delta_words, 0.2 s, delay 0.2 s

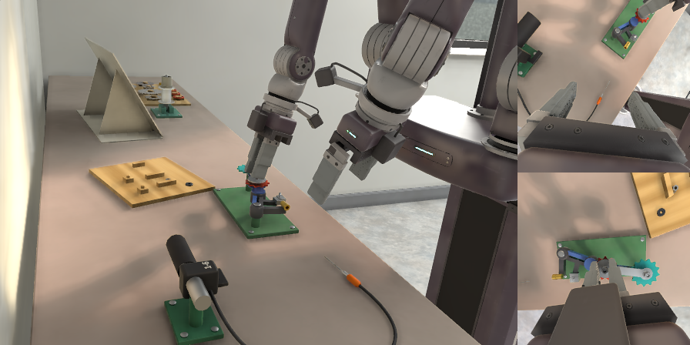R 19 333 921, -26 95 -14, -46 0 89, 20. L 139 248 669, -22 90 37, 69 -13 72, 94. Base. Camera 419, 3 34 94, 100 -7 0

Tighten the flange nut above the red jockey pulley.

R right 2 up 1 tipaway 4 tipright 7 open 1 L right 0 B500500500
